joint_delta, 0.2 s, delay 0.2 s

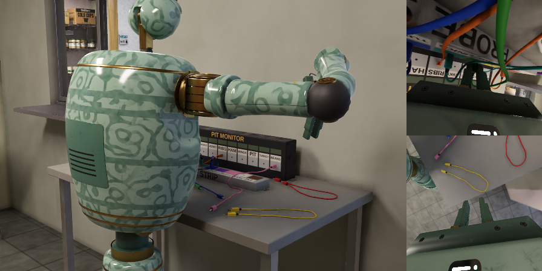R joints 91 87 -69 120 145 -111 -7, 370 -365 1084, 6 29 -96, 98 -22 -1, 23. L joints 87 43 -122 107 38 -98 -26, 556 303 873, 77 40 -50, -46 89 0, 11. Torso joints 329. Base. Camera -782 -1026 1311, 72 68 -18, 69 -73 0

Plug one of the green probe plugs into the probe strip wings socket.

R501500500500501499501500 L505502501502511510489512 B500500500
